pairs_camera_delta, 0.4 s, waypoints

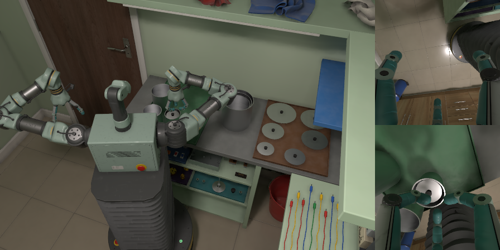R -60 -91 1728, 3 67 74, 17 73 -66, 27, tips 0 -22 132, 18 11 132, -19 11 133. L -635 -64 1634, 3 68 74, 100 -3 -2, 142, tips 0 82 147, 71 -41 147, -71 -41 147. Base. Camera 1351, -3 -68 -74

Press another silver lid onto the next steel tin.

R: position x=+152 y=+34 z=-32 rotation rx=-0.1 ry=+0.9 rz=+1.1 thumb thumb_x=+0 thumb_y=+0 thumb_z=+0 index index_x=+0 index_y=+0 index_z=+0 middle middle_x=+0 middle_y=+0 middle_z=+0 | L: position x=+1 y=+0 z=-1 | base forward=+0 left=+0 turn_left=+0.0
